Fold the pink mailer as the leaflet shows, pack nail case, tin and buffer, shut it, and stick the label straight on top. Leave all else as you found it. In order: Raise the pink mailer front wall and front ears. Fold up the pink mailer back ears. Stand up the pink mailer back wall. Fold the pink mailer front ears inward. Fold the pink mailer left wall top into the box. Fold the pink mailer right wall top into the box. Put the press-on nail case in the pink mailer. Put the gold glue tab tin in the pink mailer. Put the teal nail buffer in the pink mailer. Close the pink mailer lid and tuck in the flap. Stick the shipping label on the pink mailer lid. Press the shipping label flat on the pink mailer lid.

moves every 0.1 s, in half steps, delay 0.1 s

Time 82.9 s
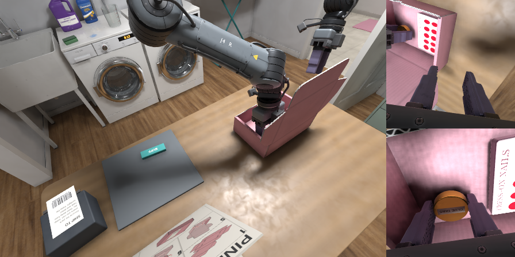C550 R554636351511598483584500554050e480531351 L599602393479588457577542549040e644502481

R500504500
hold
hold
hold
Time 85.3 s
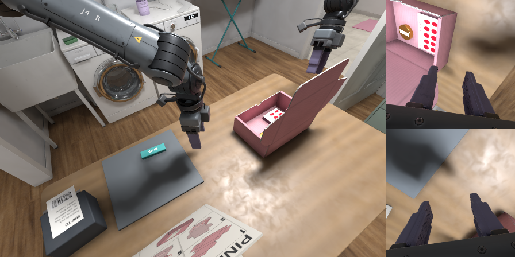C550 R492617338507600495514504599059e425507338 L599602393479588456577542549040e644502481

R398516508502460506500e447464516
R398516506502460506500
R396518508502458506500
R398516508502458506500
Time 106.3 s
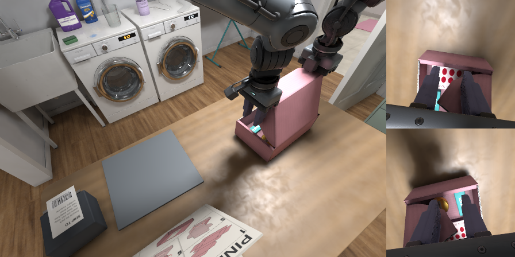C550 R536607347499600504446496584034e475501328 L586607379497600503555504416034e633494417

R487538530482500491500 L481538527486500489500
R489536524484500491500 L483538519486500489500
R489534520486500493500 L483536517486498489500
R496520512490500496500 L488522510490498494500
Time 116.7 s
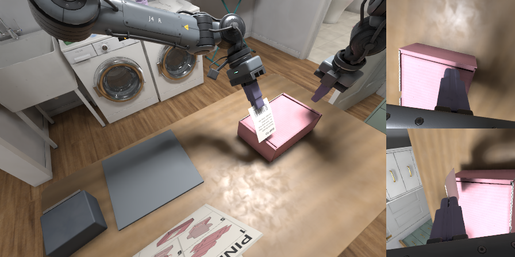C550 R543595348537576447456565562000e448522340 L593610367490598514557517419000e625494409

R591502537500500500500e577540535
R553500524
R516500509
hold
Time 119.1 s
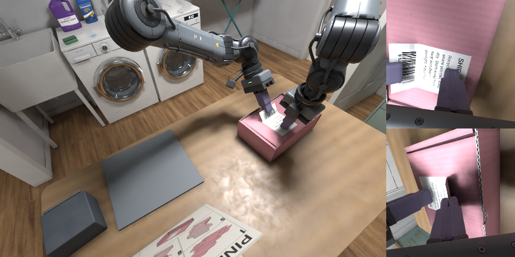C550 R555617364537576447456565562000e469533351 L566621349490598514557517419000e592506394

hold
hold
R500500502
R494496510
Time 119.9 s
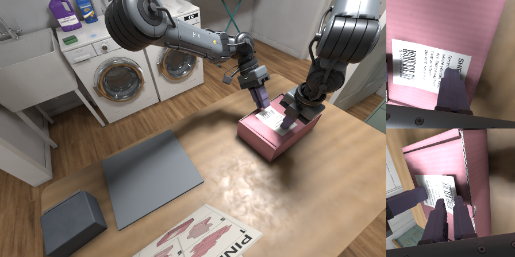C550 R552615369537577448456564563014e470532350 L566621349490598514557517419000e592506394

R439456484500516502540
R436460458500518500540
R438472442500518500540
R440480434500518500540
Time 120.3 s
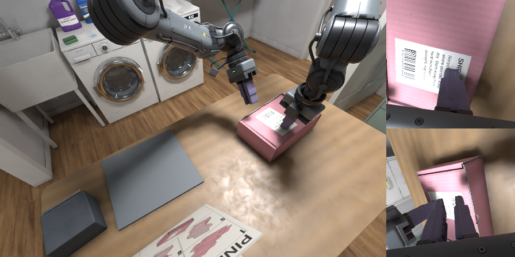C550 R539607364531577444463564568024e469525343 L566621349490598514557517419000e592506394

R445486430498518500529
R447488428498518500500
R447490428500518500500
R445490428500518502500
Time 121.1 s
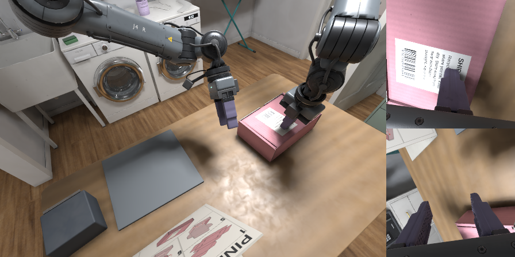C550 R518602337517577438480564574060e438518340 L566621349490598514557517419000e592506394

hold
L498494502500500500528
L496482506
L487480518494500496500
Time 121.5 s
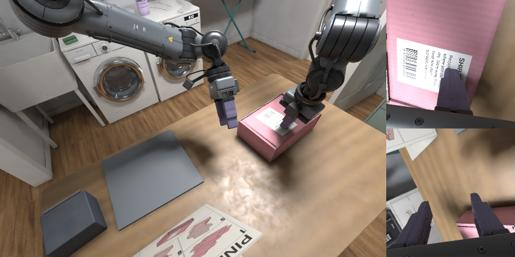C550 R518602337516577438480564574060e438518340 L565620350490598514557517419000e593505393

L481486531486500491500
L472490539484500491500e544488514
L473492537486500489500
L479508529486500489500
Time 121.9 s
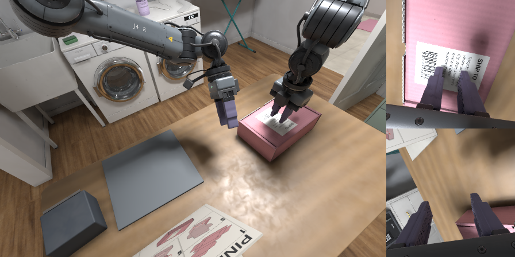C550 R518602337517577438480564574060e438518340 L561616356497600505557506418028e602503396

L485526521486500491500
L492528512
L498520504498500498500
L500514500
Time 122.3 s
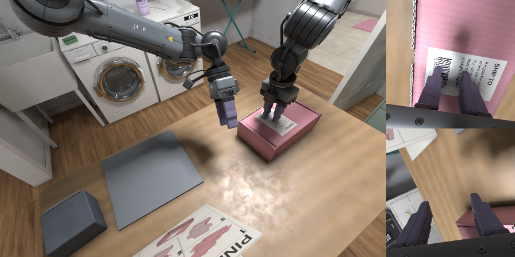C550 R518602337517577438480564574060e438518340 L558621360502600498557497418028e603505398

L500510500
hold
hold
hold
L506468504
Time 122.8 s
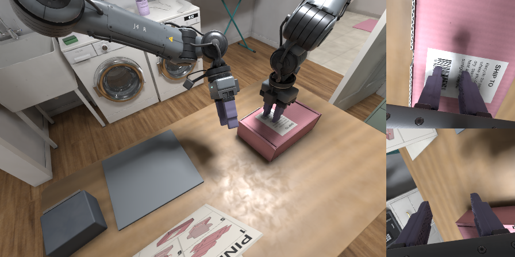C550 R518602337517577438480564574060e438518340 L558621360502600497557497418028e602506398

L516430513498498500532
L537424525496490502500e573452521
L552440544494482506500e588458541
L564458556492476506500
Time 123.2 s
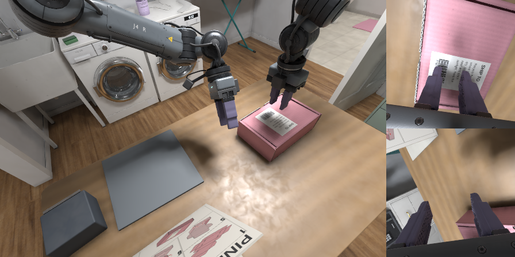C550 R518602337517577438480564574060e438518340 L563608365501600495562495421033e612499400

L572470561490472508500
L572476563490472508500
L572476561490472508500e580474597
L572476561490472508500
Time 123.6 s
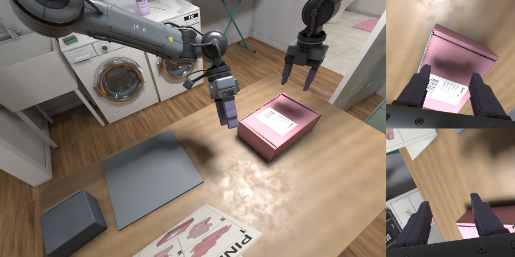C550 R518602337517577438480564574060e438518340 L579601378498599487577493436060e633494418

L574476563490472508500
L570478563490472508500
L566478557490474506500
L541486534494484504500
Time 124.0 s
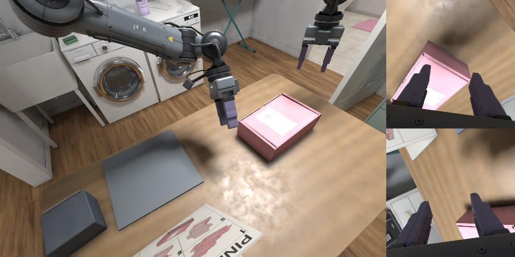C550 R518602337517577438480564574060e438518340 L595596392496597478589494455060e647488443

L512498510
hold
hold
hold
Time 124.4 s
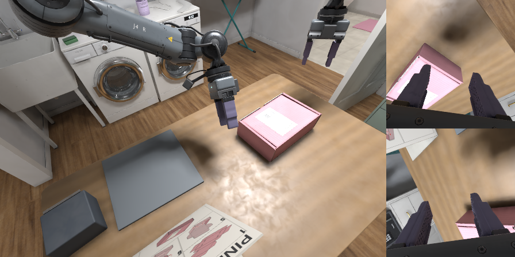C550 R518602337517577438480564574060e438518340 L598595394496597476591494460060e650486453

hold
hold
hold
hold
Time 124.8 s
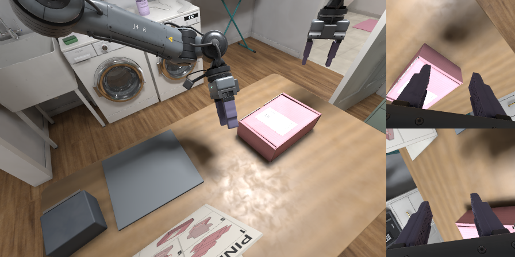C550 R518602337517577438480564574060e438518340 L598595394496597476591494460060e650486453

hold
hold
hold
hold
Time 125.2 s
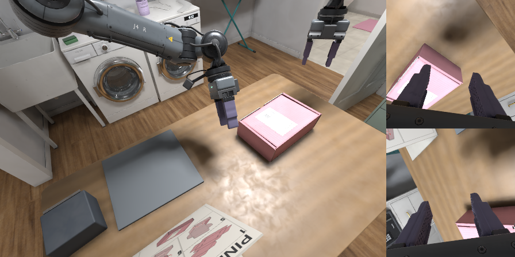C550 R518602337517577438480564574060e438518340 L598595394496597476591494460060e650486453

done
